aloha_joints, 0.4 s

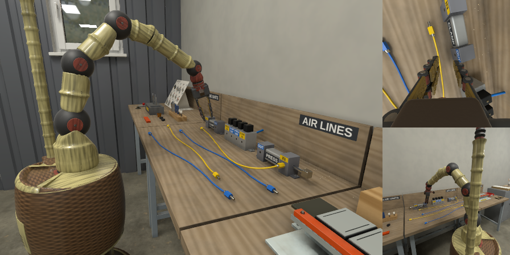R joints 7 11 25 83 1 40 -63, 716 -75 115, 35 -2 -94, 77 -56 30, 34. Torso joints 56. Base. Camera -179 -942 365, 64 72 -25, 75 -67 0
[0.116, 0.198, 0.428, 1.454, 0.024, 0.703, -1.104, 0.26, 0.056, 0.000, 0.000, 0.000]

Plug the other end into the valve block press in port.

[0.003, 0.499, 0.312, 1.168, -0.002, 1.083, -1.170, 0.26, 0.056, 0.000, 0.000, 0.000]
